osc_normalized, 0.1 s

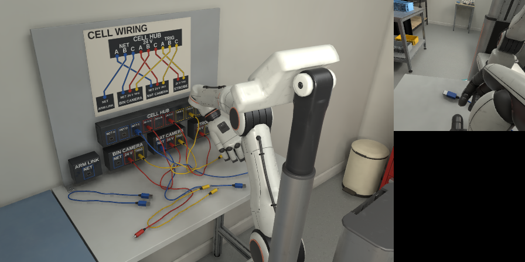R 467 -283 43, -12 -41 -91, -96 28 0, 8, tips 25 45 154, 25 89 157, 9 61 105, -14 57 94, -31 55 84. Base. Camera -317 573 772, 69 -55 -47, -62 -79 1

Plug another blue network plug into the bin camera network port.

[-0.094, 0.019, 0.003, -0.001, 0.000, 0.008, 0.87, 0.000, 0.000, 0.000, 0.000, 0.000, 0.000, 0.000, 0.000, 0.000, 0.000, 0.000, 0.000, 0.000, 0.000, 0.000, 0.000, 0.000, 0.000]
